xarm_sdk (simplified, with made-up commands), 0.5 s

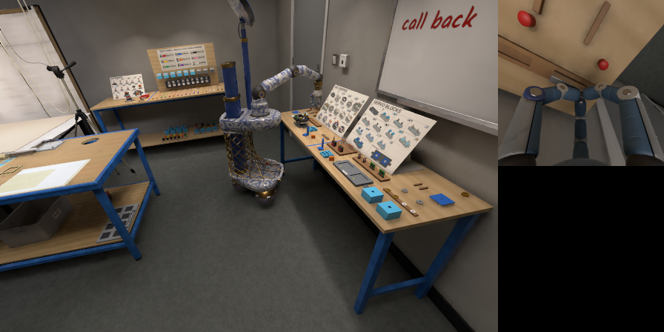R 523 428 753, 0 1 -100, -40 92 1, 6, tips 0 -10 133, 10 6 133, -11 5 133. Base. Camera 429 -1674 1392, -25 81 -53, 97 24 -9
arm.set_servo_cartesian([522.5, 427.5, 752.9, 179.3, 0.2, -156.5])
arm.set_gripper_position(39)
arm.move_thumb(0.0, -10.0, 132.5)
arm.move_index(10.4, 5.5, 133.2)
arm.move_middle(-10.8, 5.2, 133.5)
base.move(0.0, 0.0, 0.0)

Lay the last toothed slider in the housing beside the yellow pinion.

arm.set_servo_cartesian([508.4, 368.3, 820.3, 179.4, -0.2, -179.2])
arm.set_gripper_position(0)
arm.move_thumb(0.0, -3.9, 128.1)
arm.move_index(0.0, 0.1, 125.5)
arm.move_middle(0.3, -0.1, 125.8)
